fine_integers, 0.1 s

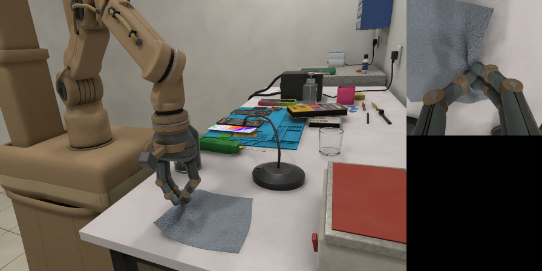R 395 -124 35, 1 0 -100, -100 -9 -1, 0, tips 0 -5 123, 10 4 124, -10 3 124. Camera 626 -484 286, -42 85 -32, 91 42 -8
39498,-12398,3456,-23100,21153,-133,0,0,-510,12290,967,364,12424,-967,318,12416

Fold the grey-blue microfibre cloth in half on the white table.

40669,-12287,5171,-23010,21256,-146,0,0,535,11776,967,-522,12047,-967,-539,12046
